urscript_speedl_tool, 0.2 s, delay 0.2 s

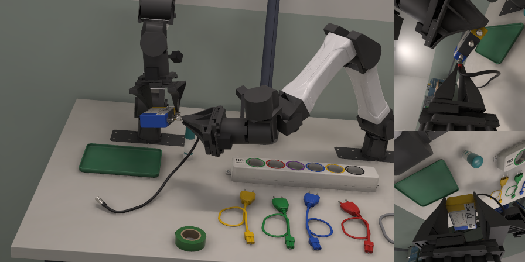R -24 620 1435, 15 97 -21, 97 -18 -18, 60. L 29 596 1332, -96 18 21, 21 97 14, 8. Camera 762, 4 42 91, 100 -8 0

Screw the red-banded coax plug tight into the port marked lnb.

speedl(in_tool([0.000, 0.000, 0.000, 0.00, 0.00, 0.00]), a=5) # right
rq_move(87) # right
speedl(in_tool([0.000, 0.000, 0.000, 0.00, 0.00, 0.00]), a=5) # left
rq_move(255) # left
